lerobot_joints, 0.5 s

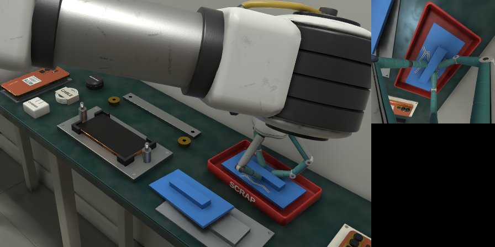R joints 77 49 -105 93 77 -65 55, 591 -310 0, 3 -2 -100, 99 -11 3, 25, tips 0 -21 167, 15 10 166, -14 11 166. Torso joints 444. Base. Camera -36 -615 623, 62 53 -58, 68 -73 6
{"j1.pos": 77.3, "j2.pos": 49.0, "j3.pos": -105.2, "j4.pos": 93.1, "j5.pos": 76.8, "j6.pos": -65.3, "j7.pos": 54.8, "grip.pos": 14, "thumb_x.pos": 0.0, "thumb_y.pos": -20.5, "thumb_z.pos": 166.7, "index_x.pos": 14.9, "index_y.pos": 10.3, "index_z.pos": 166.3, "middle_x.pos": -14.2, "middle_y.pos": 10.7, "middle_z.pos": 166.4, "t1.pos": 444.3, "forward.pos": 0.0, "left.pos": 0.0, "turn_left.pos": 0.0}

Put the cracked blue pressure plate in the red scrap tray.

{"j1.pos": 76.4, "j2.pos": 48.7, "j3.pos": -105.3, "j4.pos": 92.4, "j5.pos": 75.9, "j6.pos": -64.3, "j7.pos": 55.1, "grip.pos": 6, "thumb_x.pos": 0.0, "thumb_y.pos": -14.8, "thumb_z.pos": 164.3, "index_x.pos": 12.3, "index_y.pos": 7.1, "index_z.pos": 164.7, "middle_x.pos": -11.7, "middle_y.pos": 7.2, "middle_z.pos": 164.5, "t1.pos": 444.4, "forward.pos": 0.1, "left.pos": 0.1, "turn_left.pos": 0.0}
